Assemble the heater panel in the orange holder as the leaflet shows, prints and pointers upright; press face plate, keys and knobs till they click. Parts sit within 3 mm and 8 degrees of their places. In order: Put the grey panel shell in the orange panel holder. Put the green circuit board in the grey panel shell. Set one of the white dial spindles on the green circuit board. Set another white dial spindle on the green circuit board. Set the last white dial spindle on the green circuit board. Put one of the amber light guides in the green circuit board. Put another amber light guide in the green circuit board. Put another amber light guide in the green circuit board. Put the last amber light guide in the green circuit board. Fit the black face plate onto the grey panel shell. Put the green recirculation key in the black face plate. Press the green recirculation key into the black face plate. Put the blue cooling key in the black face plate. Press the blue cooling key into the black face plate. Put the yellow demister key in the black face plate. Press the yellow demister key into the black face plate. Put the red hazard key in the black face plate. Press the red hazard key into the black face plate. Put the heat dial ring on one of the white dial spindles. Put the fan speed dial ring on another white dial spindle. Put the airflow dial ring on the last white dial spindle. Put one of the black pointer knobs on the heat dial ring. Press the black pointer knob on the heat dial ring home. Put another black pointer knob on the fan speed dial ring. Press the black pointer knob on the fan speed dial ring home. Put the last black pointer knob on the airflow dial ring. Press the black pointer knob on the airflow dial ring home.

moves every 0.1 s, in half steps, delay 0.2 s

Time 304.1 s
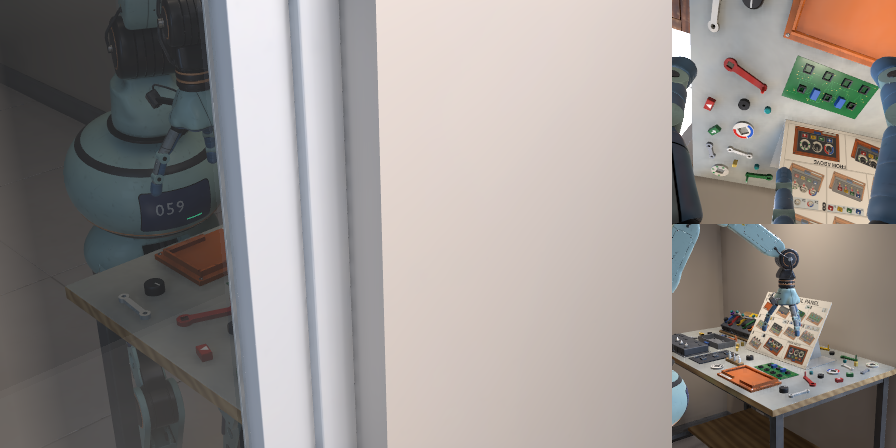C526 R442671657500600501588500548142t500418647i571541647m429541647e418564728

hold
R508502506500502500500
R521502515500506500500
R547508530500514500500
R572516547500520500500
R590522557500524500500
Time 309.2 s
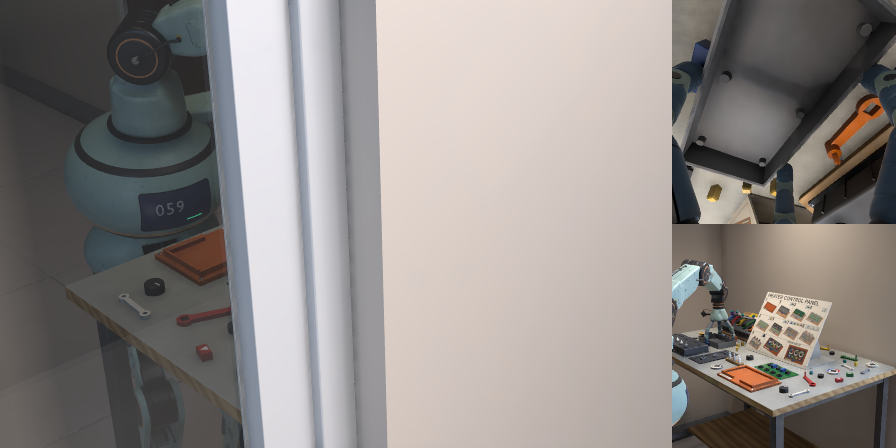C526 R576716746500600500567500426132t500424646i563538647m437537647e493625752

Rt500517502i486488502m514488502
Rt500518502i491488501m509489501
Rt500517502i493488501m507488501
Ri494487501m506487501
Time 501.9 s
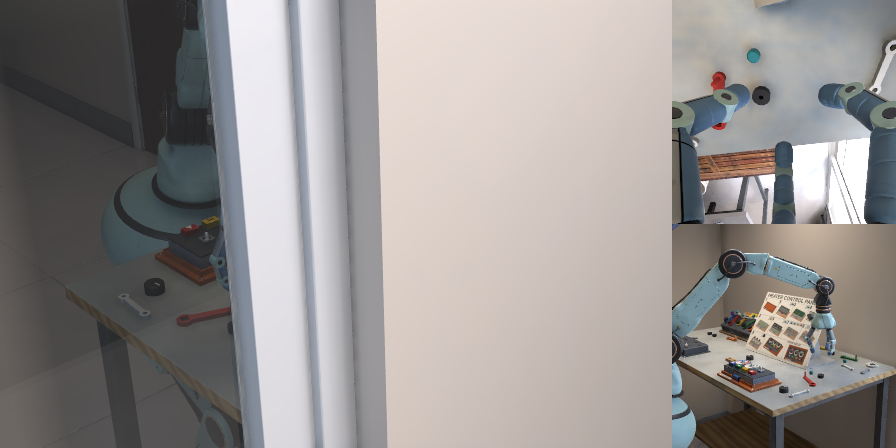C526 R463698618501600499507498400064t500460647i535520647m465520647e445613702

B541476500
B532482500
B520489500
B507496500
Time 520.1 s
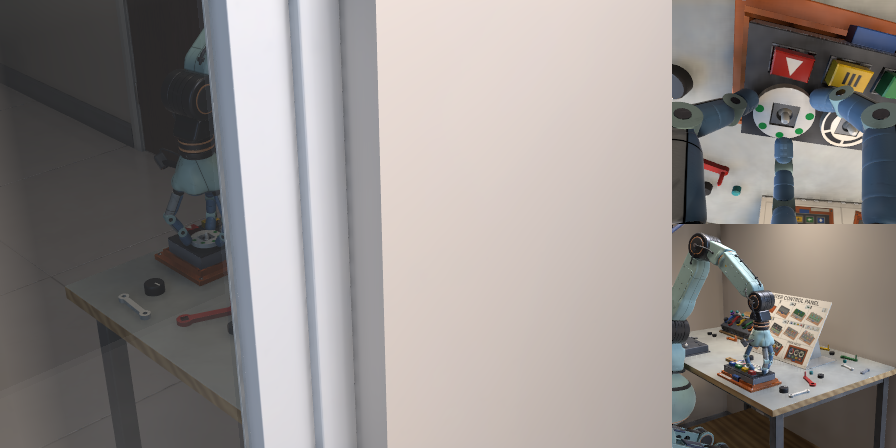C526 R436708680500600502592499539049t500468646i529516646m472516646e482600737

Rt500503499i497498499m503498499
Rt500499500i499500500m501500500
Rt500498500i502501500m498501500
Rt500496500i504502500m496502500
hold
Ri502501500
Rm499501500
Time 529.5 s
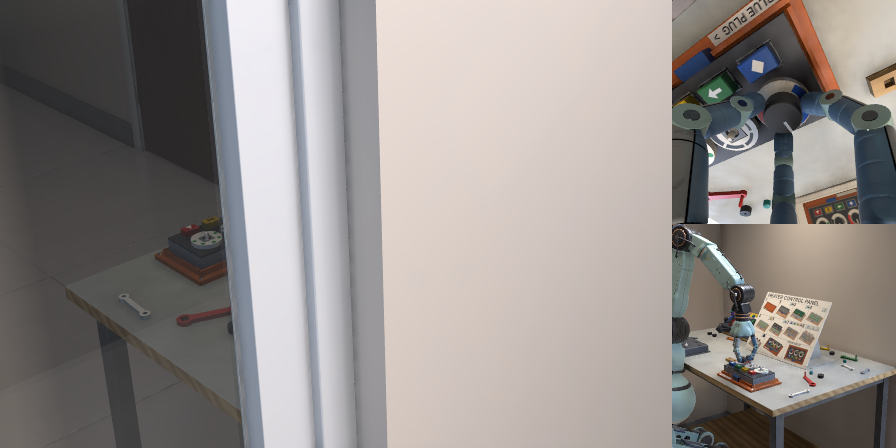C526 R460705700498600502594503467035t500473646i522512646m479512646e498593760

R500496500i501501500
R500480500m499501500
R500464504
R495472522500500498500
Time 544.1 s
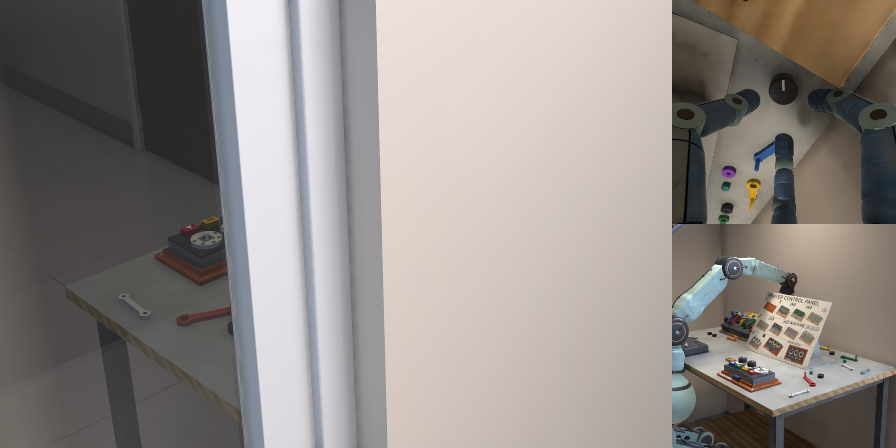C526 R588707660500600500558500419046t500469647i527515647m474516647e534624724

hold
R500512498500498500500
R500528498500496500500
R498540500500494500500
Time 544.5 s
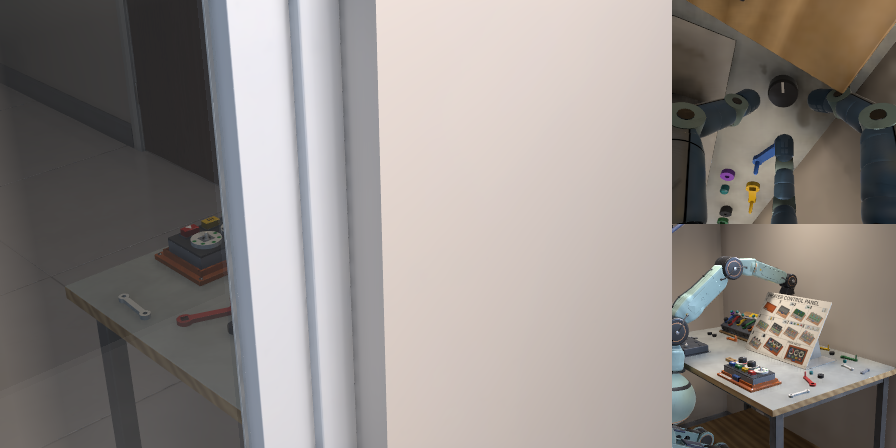C526 R589708660500600500558500419046t500469647i527515647m474516647e534624724

R498546500500494500500
R500540500
R500526498
R500512498
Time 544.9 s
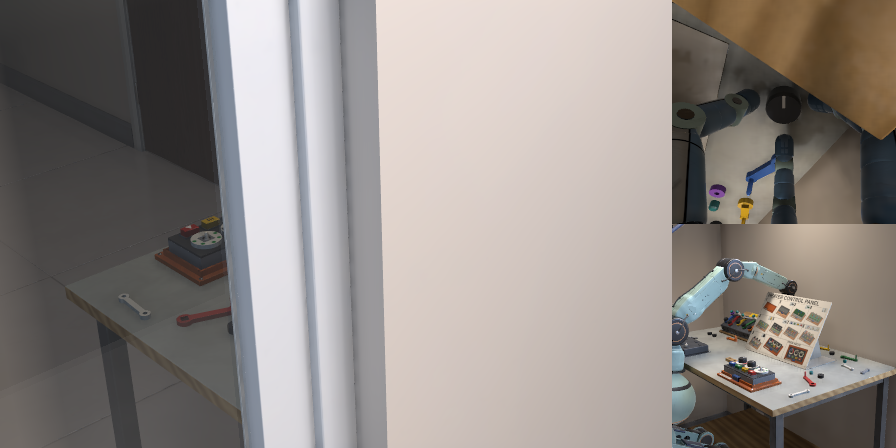C526 R588717660500600501561501421046t500469647i527515647m474516647e535626723

R500504500
hold
Rt500506500i496498500m505497500
hold
Rt500506500i496498500m505497500
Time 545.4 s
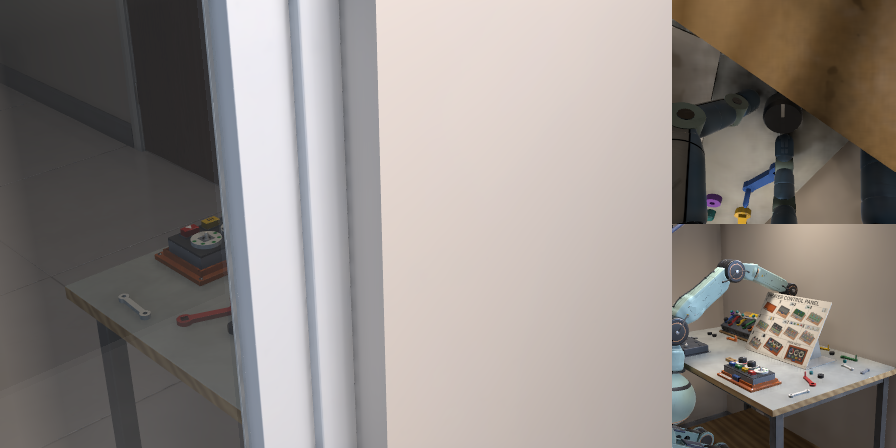C526 R588719659500600500561500421046t500469647i527515647m474516647e535627722

Rt500506500i496498500m505496500
Rt500505500i496498500m505497500
Rt500506500i496497500m506497499
Rt500503499i497498499m504498498
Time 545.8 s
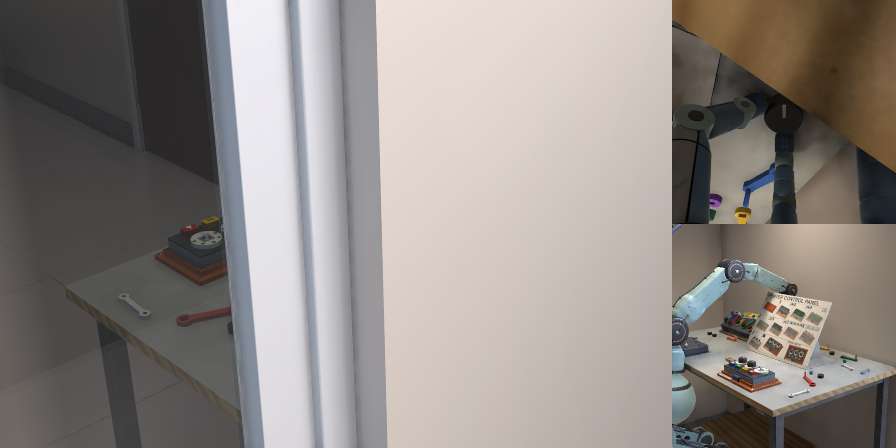C526 R588719659500600500561500421033t500476647i522513647m479512647e535627722

Rt500505497i493496497m508495496
Rt500507496i490495495m509494495
Ri491495496
hold
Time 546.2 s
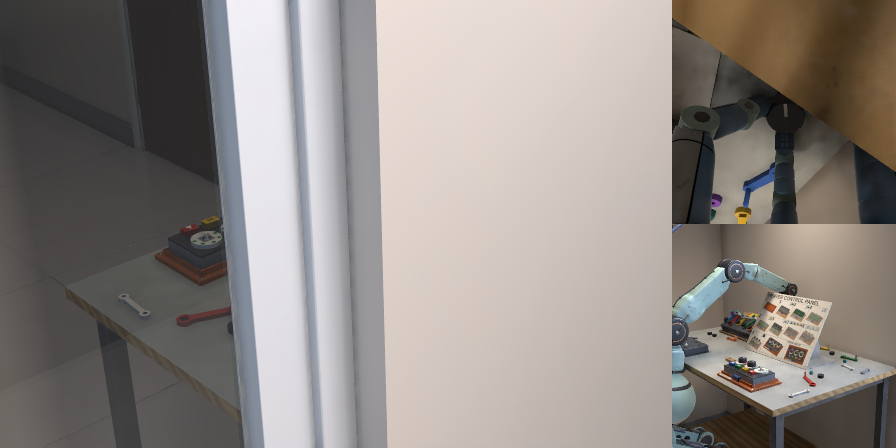C526 R588719659500600500561500421030t500478647i522512647m481511647e535627722

hold
R500482500
R500460500
R498426500
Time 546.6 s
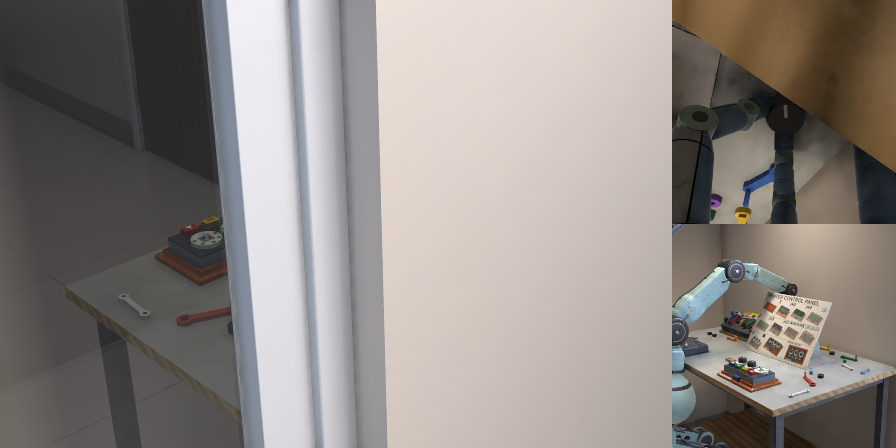C526 R588719659500600500561500421029t500479646i521512646m481511647e535627722

R496400502
R494382504500502500500
R492374504500504500500
R486368506500506500500
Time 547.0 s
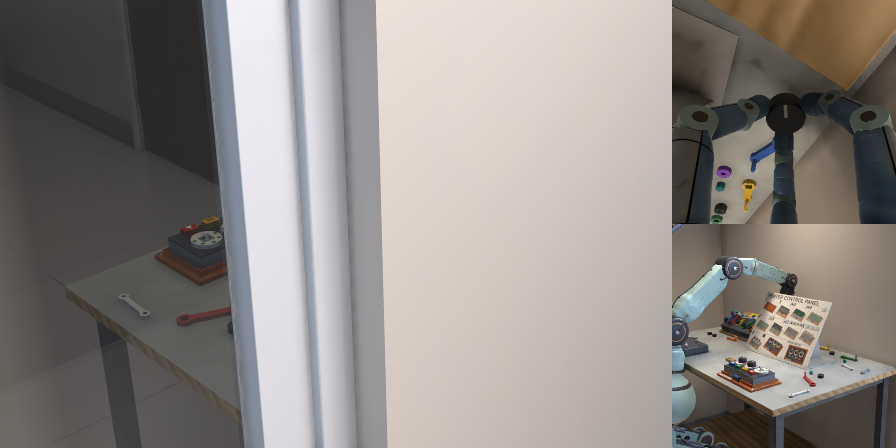C526 R588704659500600500561500421029t500479646i521512646m481511647e533623725

R480370507500506500500
R472374511502510500500
R463380515502514502500
R445390518500518502500
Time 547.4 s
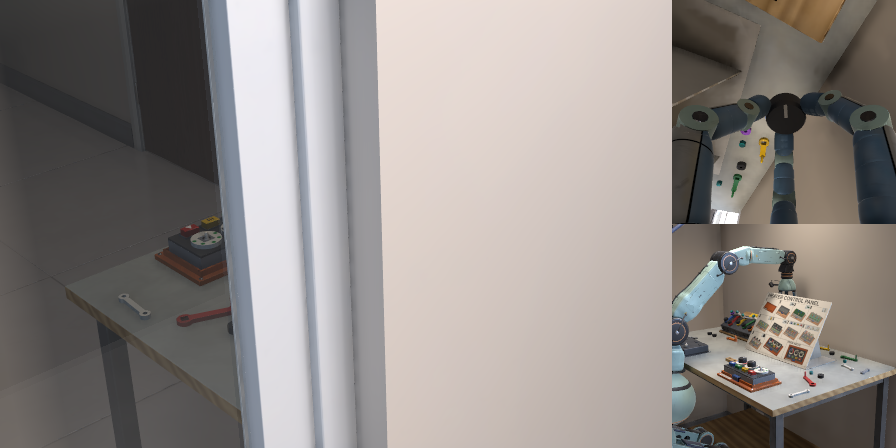C526 R585676660501600499558499419029t500479646i521512646m481511647e529617728

R429406524500524500500
R409434529502532500500
R395466532502538502500
R393498532500538502500
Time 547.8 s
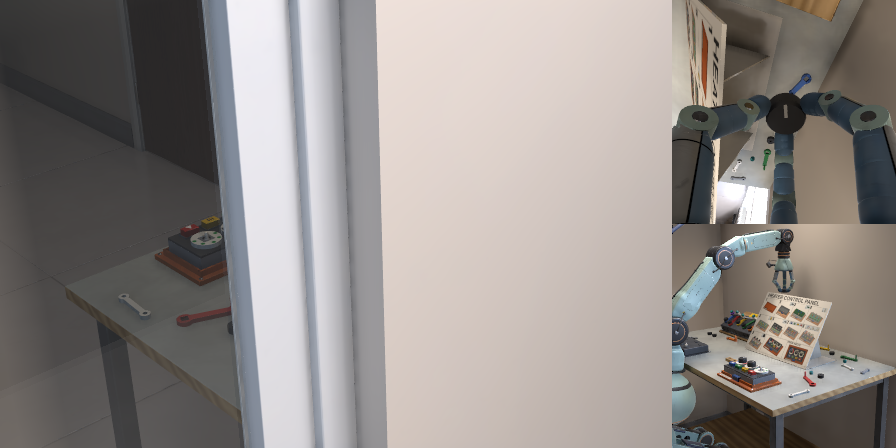C526 R574651664501600499547499411029t500479646i521512646m481511647e523611732

R391520532500538500500
R393538528502538500500
R393548526502536502500
R397554524500536502500
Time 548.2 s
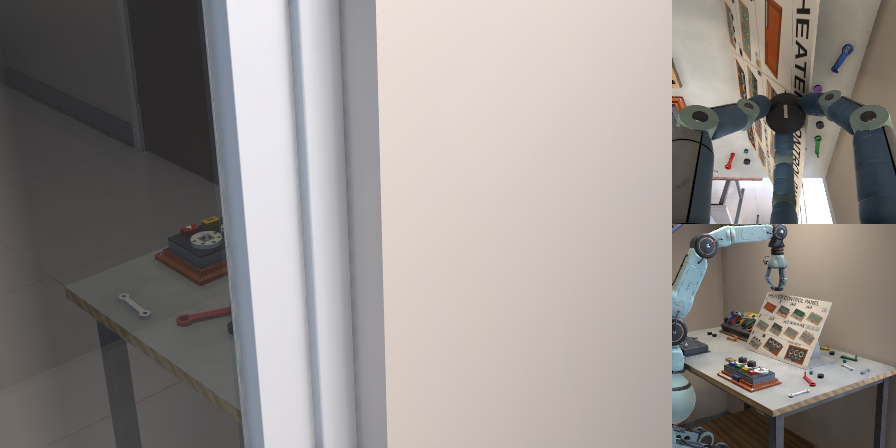C526 R550649671501600500519499402029t500479646i521512646m481511647e508598747

R395558522500536502500
R395558520500536502500t500506498i491496496
R395558516500536502500
R393556514500536502500
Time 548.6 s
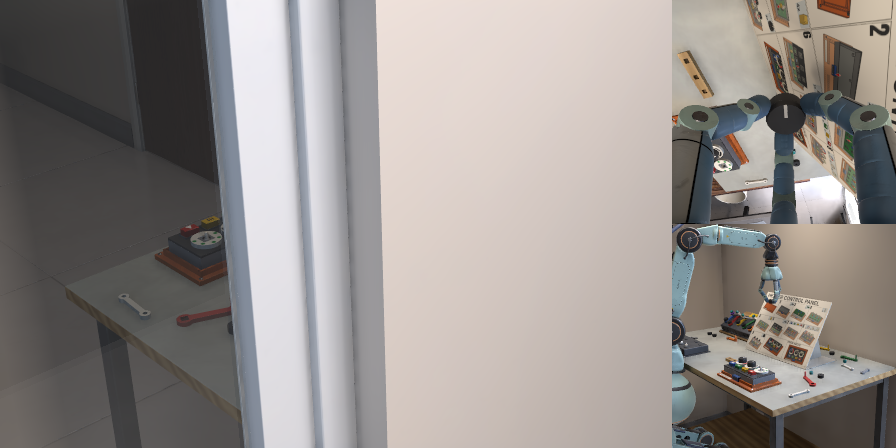C526 R527661676501600500491500400029t500479646i521512646m481511647e501593759

R394556512500536502500
R396554510500536502500
R394554506500536502500
R392552504500538502500
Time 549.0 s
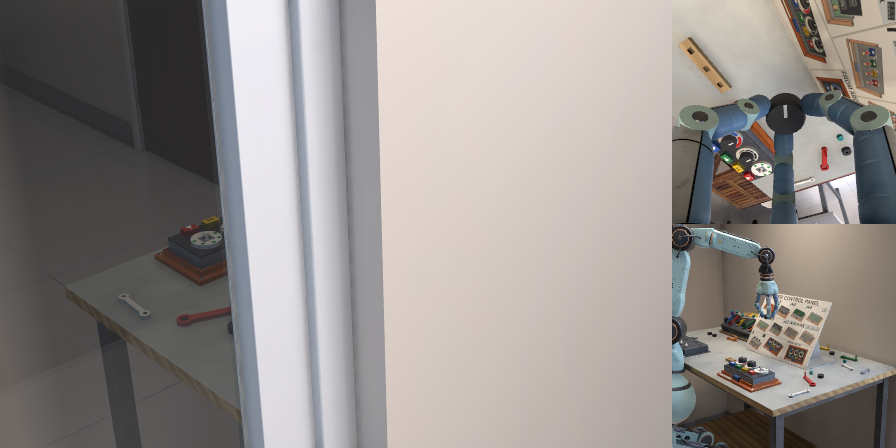C526 R503674679501600500464500407029t500479646i521512646m481511647e500592764

R392548502500538502500
R392544502500540502500
R390538500502544504500
R390530498502546504500
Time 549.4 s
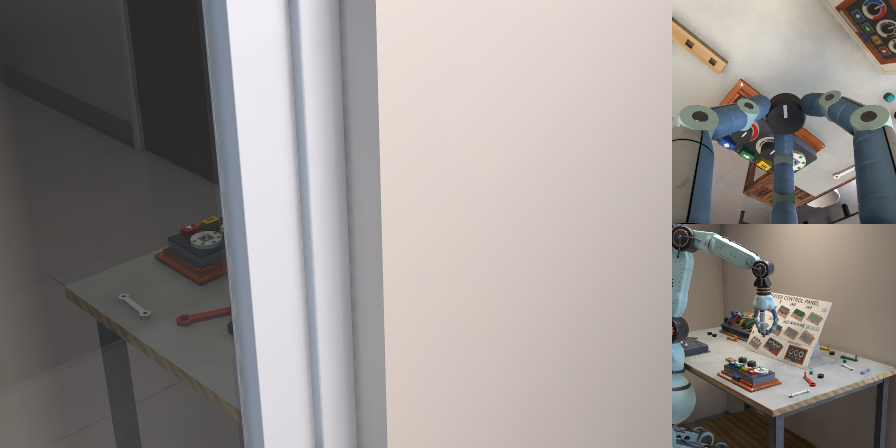C526 R480685680501600500439501421029t500479646i521512646m481511647e499593760

R390522496500548502500
R394516498498550502500
R400516498500550502500
R416526497500544502500
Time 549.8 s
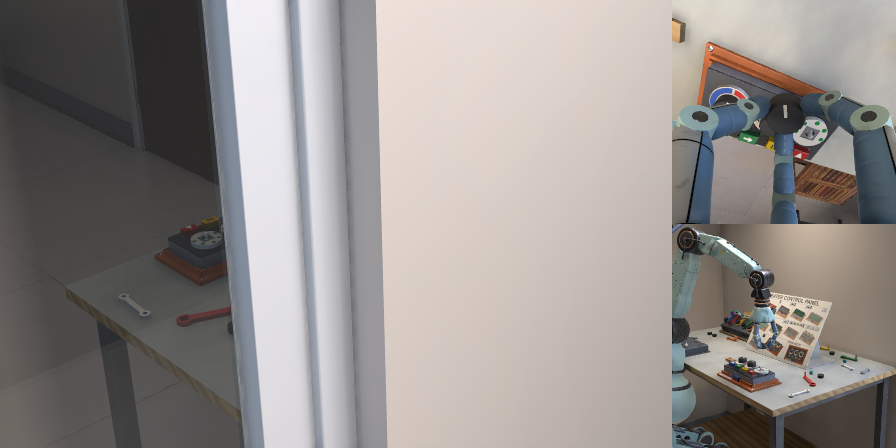C526 R456692680501600500415501447029t500479646i521512646m481511647e494595750

R438536496500534502500
R466536497500520502500
R488528498
R498516498m509496497
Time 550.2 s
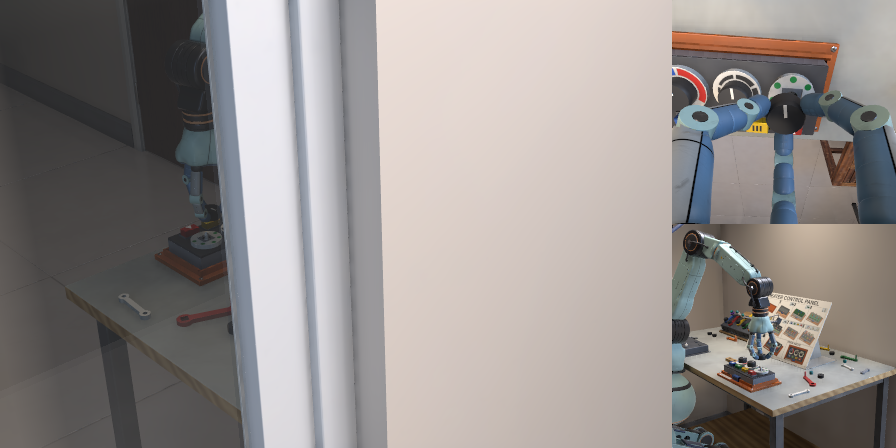C526 R437697680501600500403501477029t500479646i521512646m481511647e485597742

hold
hold
hold
R500504502500506502500t500505498i493496497m508496496
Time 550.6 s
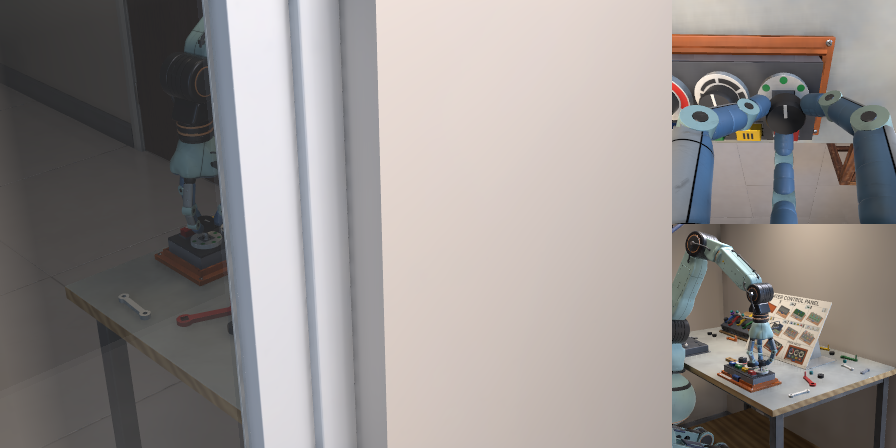C526 R436701680500600500402500480029t500479646i521512646m481511647e484598740

R502508504500512504500t500504498i494497498m507497497
R502512504
R500516502
R500518500t500504499
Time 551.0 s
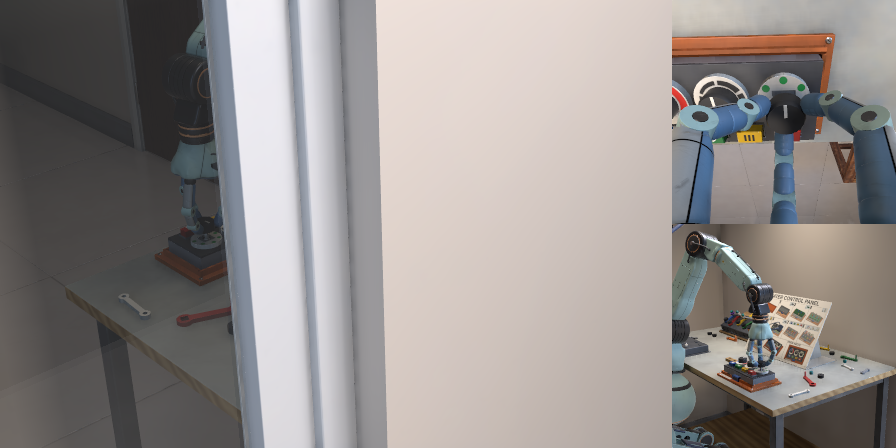C526 R436702680499600500401499484029t500479646i521512646m481511647e484598741

R500516500
R500508500
hold
hold
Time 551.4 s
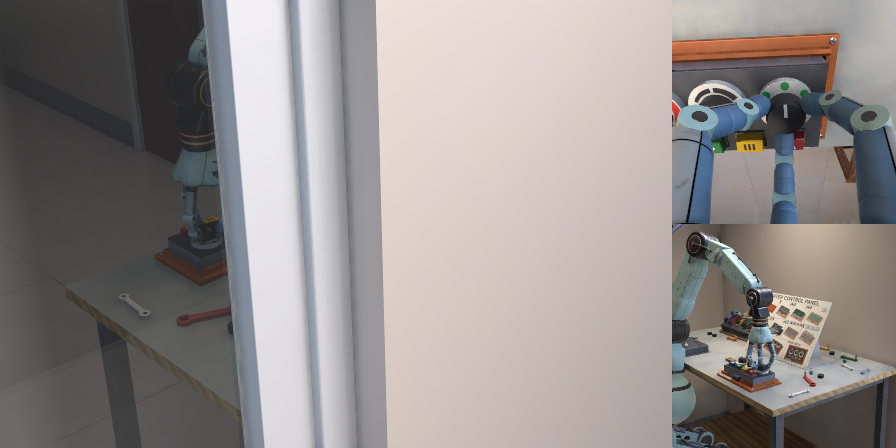C526 R436706680498600500401498485029t500478646i521512646m481511647e484599740

Ri495497498m505498498
Rt500501499i498499499m502499499
Rt500499500i501501500m499500500
Rt500497500i503502500m497502500
Rt500495500i504503500m496503500
Rt500494500i504503500m495503500
Rt500496500i501500500
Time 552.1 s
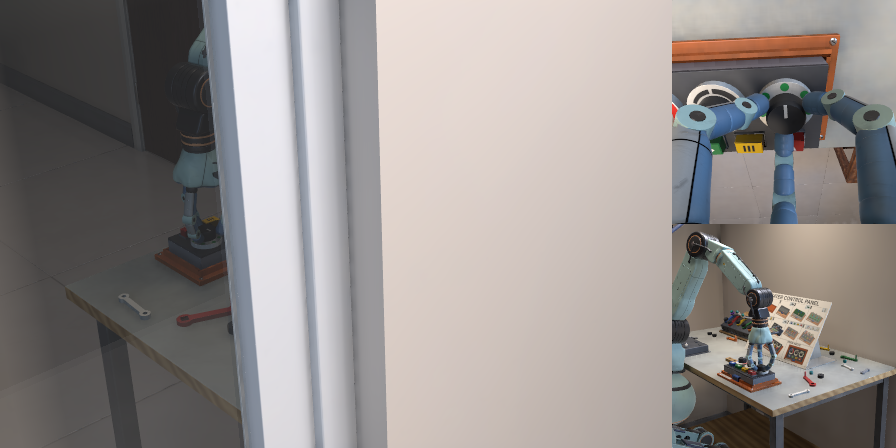C526 R436706680498600500401498485034t500476647i523513646m479512647e484599739

Rm498500500
R500496500
R500478500
R502462498
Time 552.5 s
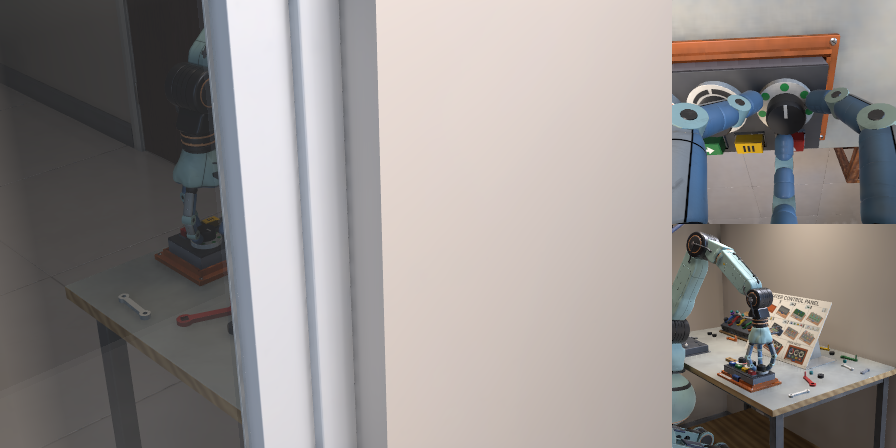C526 R436706680498600500401498485042t500471647i525514646m475514647e484599739

R513472482500500498500
R521490467
R519504469
R513512482500500498500
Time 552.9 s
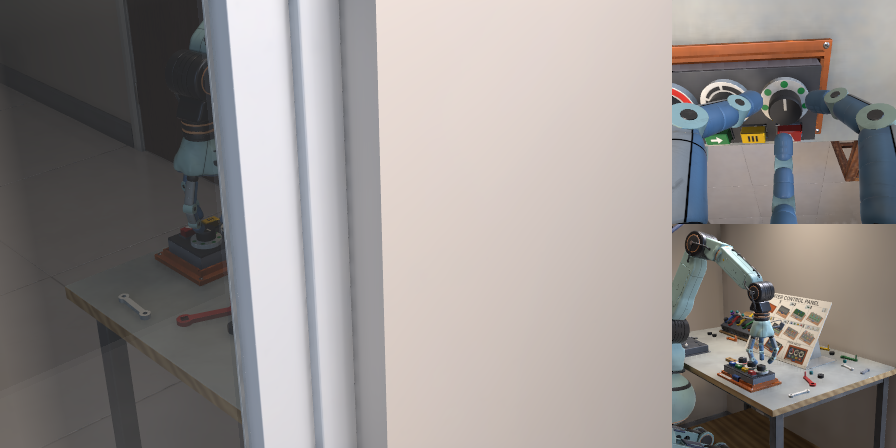C526 R438700678499600500401499485041t500471647i525514646m475514647e485598741

R508522488
R508528488
R506524490
R504518494m503500501
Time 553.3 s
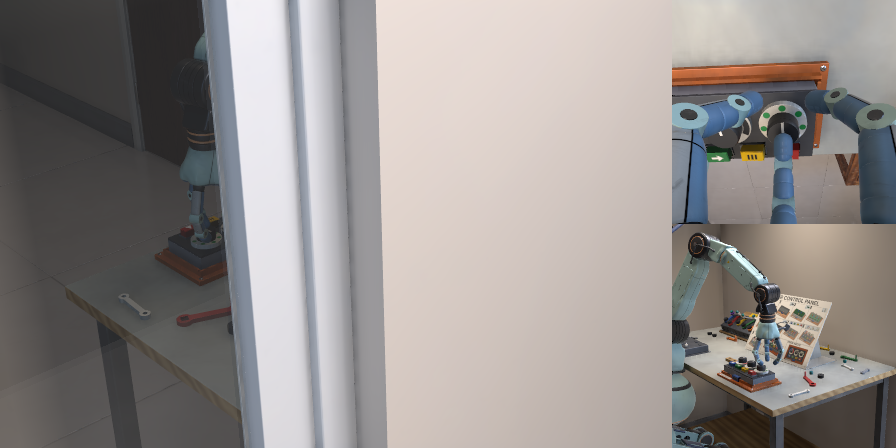C526 R441703674499600500401499485042t500471647i525514646m474514646e484599738

R498506502
R494492508m505499502
R496492506
R498496504
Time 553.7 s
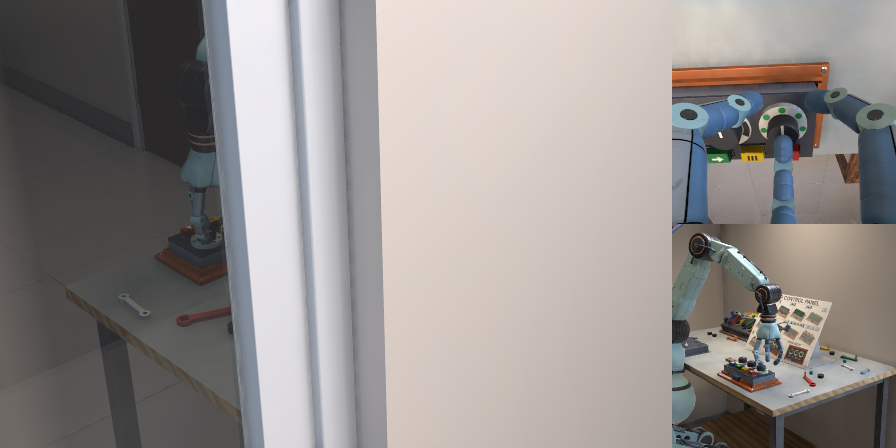C526 R441703674499600501401499485042t500471647i525514646m474514646e484600737

Rm499500500
hold
R500496500
R500486500
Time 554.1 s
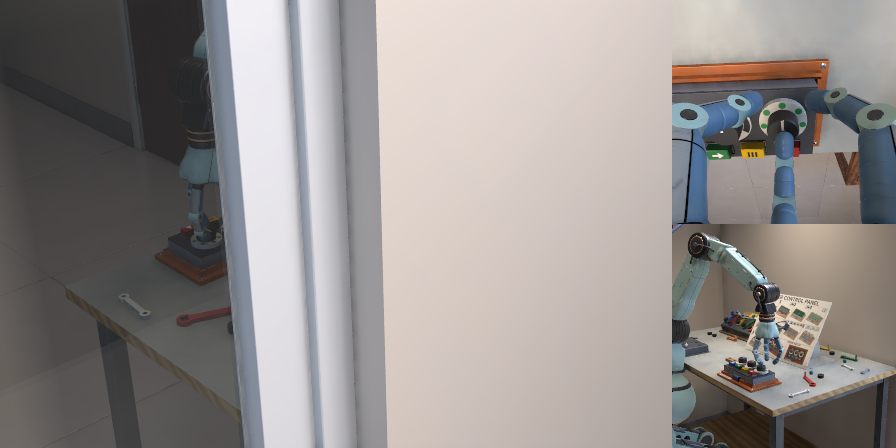C526 R440702674500600500401500485041t500471647i525514646m476514647e484599738

R500472500
R500450500
R500430500
R500430502
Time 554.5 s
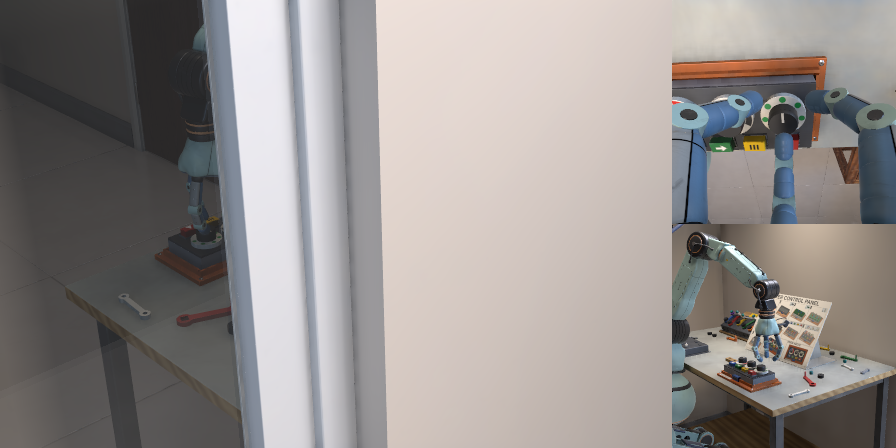C526 R440697674500600500401500485041t500471647i525514646m475514647e485599740

R500438500
R500454500
R500474500
R500488500
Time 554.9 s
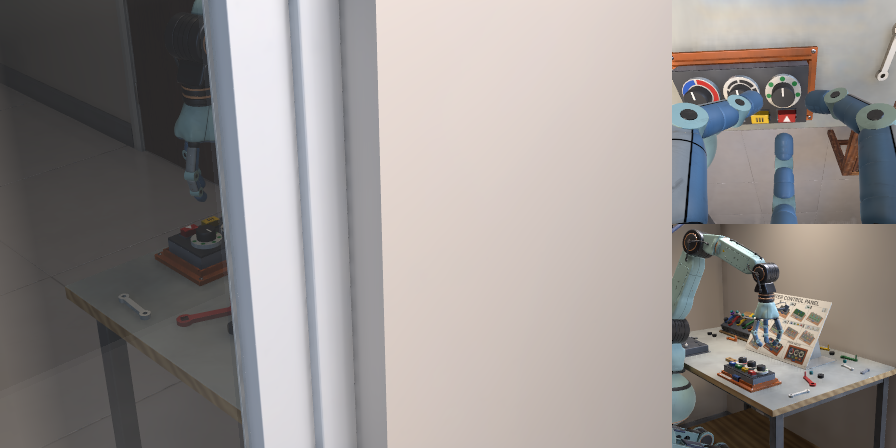C526 R440683674500600500401500485041t500471647i525514646m475514647e487597744

hold
hold
hold
hold
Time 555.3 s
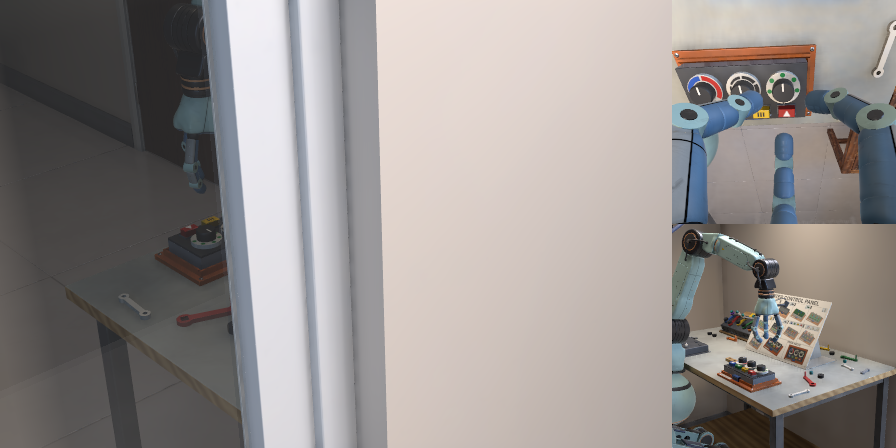C526 R440680674500600500401500485041t500471647i525514646m475514647e488596745

hold
hold
hold
hold
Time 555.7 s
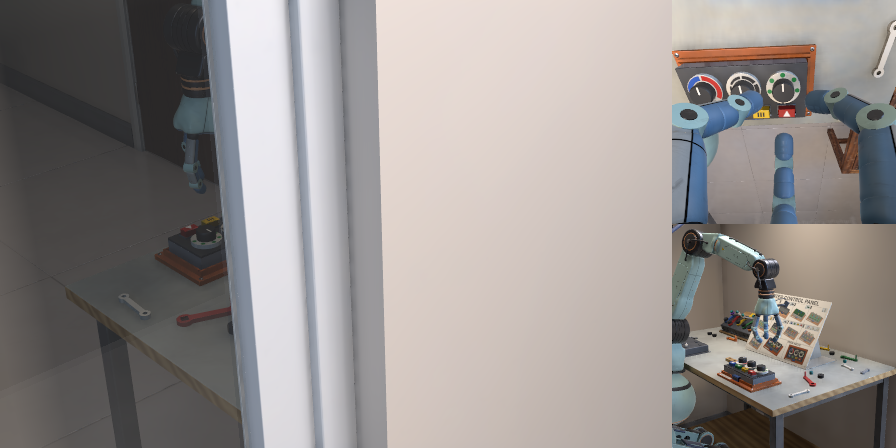C526 R440680674500600500401500485041t500471647i525514646m475514647e488596745

hold
hold
hold
hold
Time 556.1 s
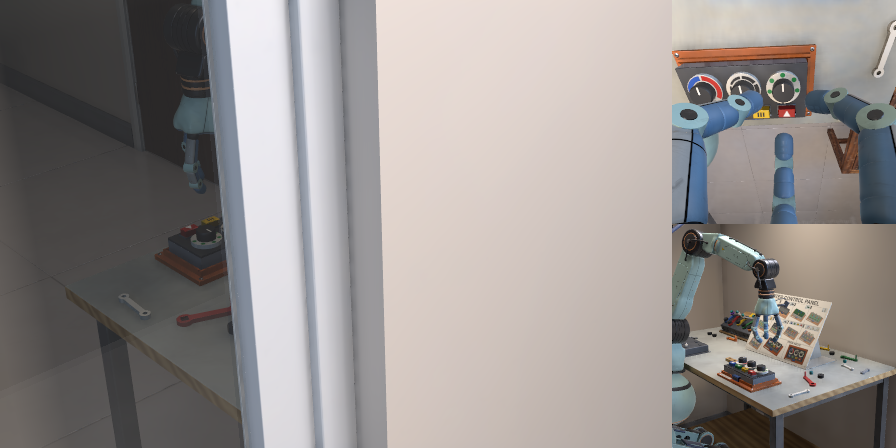C526 R440680674500600500401500485041t500471647i525514646m475514647e488596745

done
